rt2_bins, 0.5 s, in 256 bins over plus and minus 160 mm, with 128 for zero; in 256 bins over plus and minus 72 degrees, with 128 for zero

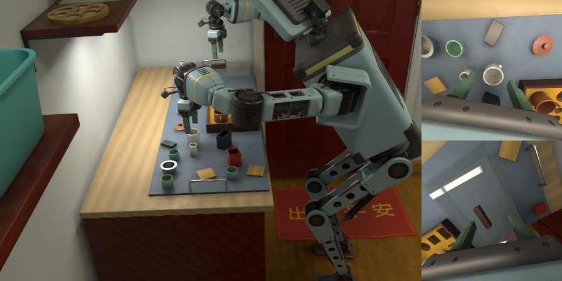R 585 -376 155, 0 -1 -100, -18 -98 1, 72. L 591 232 101, 0 0 -100, -12 -99 0, 71. Base. Camera 204 1681 931, 18 -84 -52, -98 -17 -7

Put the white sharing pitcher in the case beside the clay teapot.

0 128 128 128 128 128 128 89 127 125 113 128 128 130 91 128 128 128
